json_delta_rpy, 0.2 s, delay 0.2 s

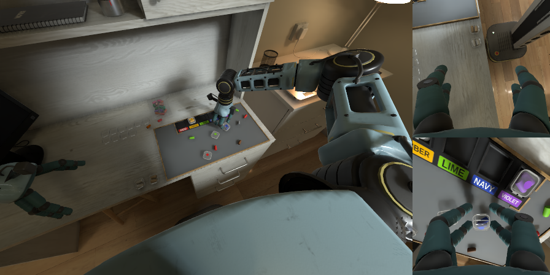R 487 -258 37, -1 -1 -100, 48 -88 0, 27, tips 19 -22 131, 19 21 131, -19 24 131, -19 -23 131. L 345 294 164, -7 -42 -91, -99 17 -1, 112, tips 19 66 131, 19 -66 131, -19 -66 131, -19 66 131. Base. Head -22 57. Camera 118 -25 562, 50 -20 -84, -37 -93 0

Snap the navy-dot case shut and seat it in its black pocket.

{"right": {"position": {"x": 0.4, "y": 0.6, "z": -1.9}, "rotation": {"roll": 1.3, "pitch": -2.4, "yaw": -0.1}, "grip": 0.06, "thumb": {"thumb_x": 0.0, "thumb_y": -16.7, "thumb_z": 7.7}, "index": {"index_x": 0.0, "index_y": 26.9, "index_z": 13.0}, "middle": {"middle_x": 0.0, "middle_y": 26.1, "middle_z": 12.8}, "ring": {"ring_x": 0.0, "ring_y": -26.1, "ring_z": 12.8}}, "left": {"position": {"x": -0.1, "y": -0.3, "z": 0.2}}}
